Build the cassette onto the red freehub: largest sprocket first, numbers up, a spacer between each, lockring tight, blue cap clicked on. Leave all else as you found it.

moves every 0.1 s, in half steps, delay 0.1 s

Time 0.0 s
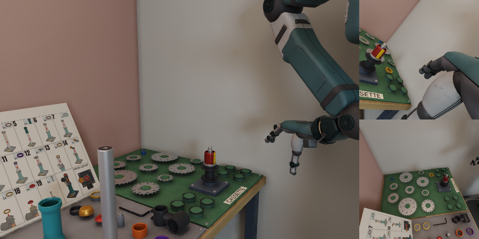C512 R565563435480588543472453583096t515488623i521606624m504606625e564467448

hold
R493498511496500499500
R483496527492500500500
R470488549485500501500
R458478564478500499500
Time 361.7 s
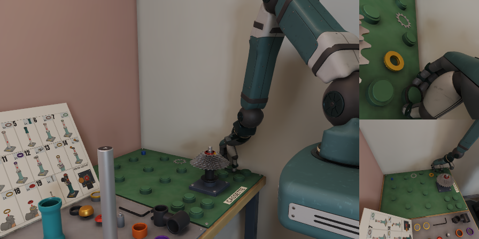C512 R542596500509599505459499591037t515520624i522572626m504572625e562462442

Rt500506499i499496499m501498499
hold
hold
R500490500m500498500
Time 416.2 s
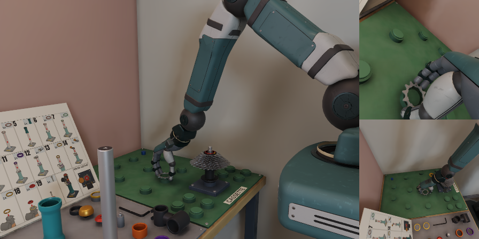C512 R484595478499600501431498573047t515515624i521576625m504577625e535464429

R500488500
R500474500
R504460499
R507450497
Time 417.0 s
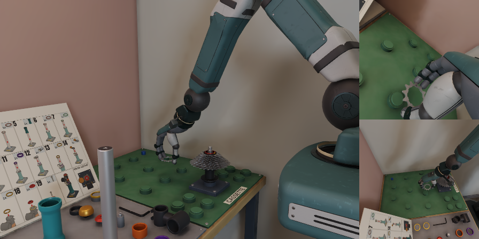C512 R488576476499600502432498573047t515515624i521576625m504577625e545451419

R531428491500504500500
R535432490500504500500
R544446486502504500500
R556464480500506500500
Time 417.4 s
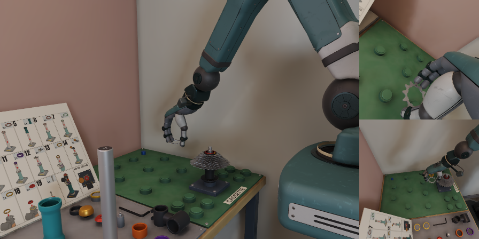C512 R496562473498600503434497575047t515515624i521576625m504577625e556443409

R562482479500508500500
R564494480500510500500
R567500478500510500500
R567504478499510498500
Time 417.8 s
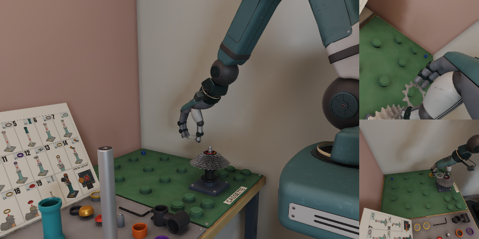C512 R509559468498600503440496580047t515515624i521576625m504577625e564439402

R558508481499508498500
R546516486500508498500
R528524492
R515532497
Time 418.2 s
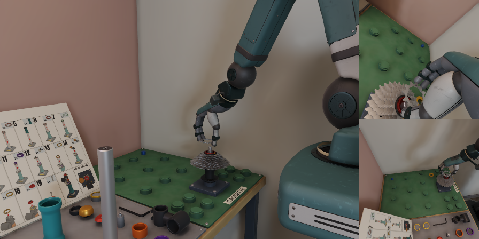C512 R519562465498600503444497582047t515515624i521576625m504577625e567438401

R506534501
R502528500
R500516500
Rt501505500
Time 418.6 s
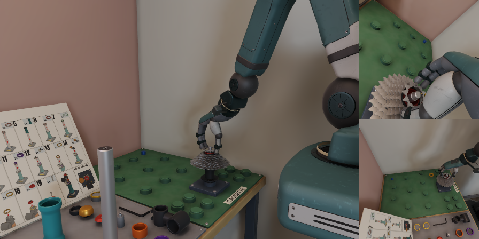C512 R520568465499600503444497583047t515515624i521576625m504577625e564440405

hold
hold
R500502500
R500504500
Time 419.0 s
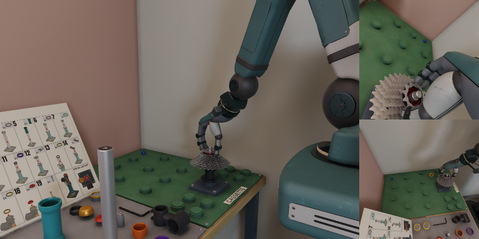C512 R520568465499600503444497583047t515515624i521576625m504577625e564440406

R500504500
hold
hold
Rt501504500i500497500
Rt500501500i500499500m500499500
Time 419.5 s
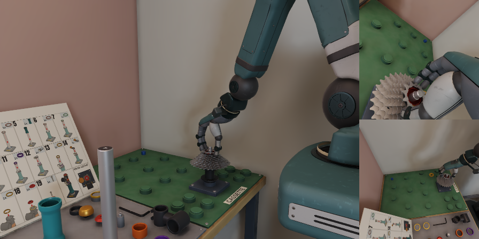C512 R520569465499600503444497583048t515514625i521576626m504577625e563440406

Rt500499500i500501500m500501500
Rt500497500i500503500m500504500
Rt500495500i500505500m500506500
Rt500494500i500507500m500506500
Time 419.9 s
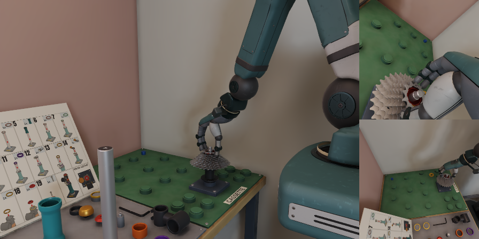C512 R520569465499600503444497583053t515512625i521579626m504581625e563440406

Rt500497500
hold
hold
hold
R500482500t500504500i500498500m500499500
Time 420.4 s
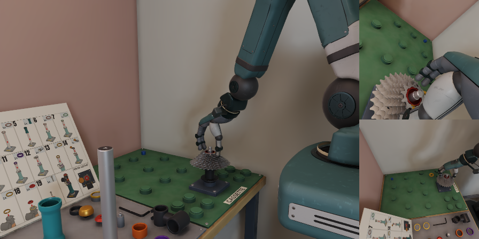C512 R520569465499600503444497583061t515508625i521585626m504584625e563440406

R501464504500502500500t501514499i500492499m500495499
R504454528500508502500t500505500i500497500m500498500
R508458555498514501500t501516498i500490499m500493499
R511476585496520501500t499496500i500501500m500499500
